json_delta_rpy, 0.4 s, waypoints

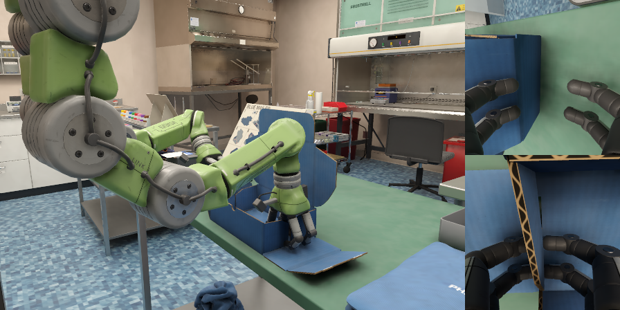R 509 -116 1, 9 0 -100, 2 100 0, 0, tips 18 -8 129, 18 7 129, -18 5 128, -18 -10 130. L 497 182 58, -1 -68 -73, 1 73 -68, 53, tips 19 34 134, 18 -34 134, -18 -34 134, -18 34 134. Base. Camera -12 -693 383, 52 83 -21, 84 -54 -1

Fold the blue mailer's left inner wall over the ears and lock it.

{"right": {"position": {"x": -2.4, "y": 0.4, "z": -7.7}, "rotation": {"roll": 0.0, "pitch": 0.4, "yaw": 0.1}, "thumb": {"thumb_x": 0.2, "thumb_y": 12.8, "thumb_z": -9.0}, "index": {"index_x": 0.0, "index_y": -18.9, "index_z": -13.0}, "middle": {"middle_x": 0.0, "middle_y": -18.1, "middle_z": -12.1}, "ring": {"ring_x": 0.0, "ring_y": 21.8, "ring_z": -13.9}}, "left": {"position": {"x": -21.6, "y": -42.3, "z": 6.7}, "rotation": {"roll": 1.5, "pitch": 0.1, "yaw": 0.1}, "thumb": {"thumb_x": 0.0, "thumb_y": 0.1, "thumb_z": 0.0}, "index": {"index_x": 0.0, "index_y": -0.2, "index_z": -0.2}, "middle": {"middle_x": 0.0, "middle_y": -0.8, "middle_z": -0.1}, "ring": {"ring_x": 0.0, "ring_y": 0.5, "ring_z": -0.4}}, "base": {"forward": 0.1, "left": 0.0, "turn_left": 0.0}}
